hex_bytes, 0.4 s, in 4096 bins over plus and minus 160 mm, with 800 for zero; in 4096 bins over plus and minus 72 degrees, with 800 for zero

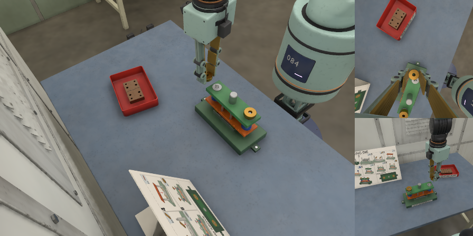R 58 610 618, 0 100 0, 69 0 73, 37. Base. Camera 790, -5 81 59, 100 6 0

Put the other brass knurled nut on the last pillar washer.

6C184F7547FB80147FDD0800800800
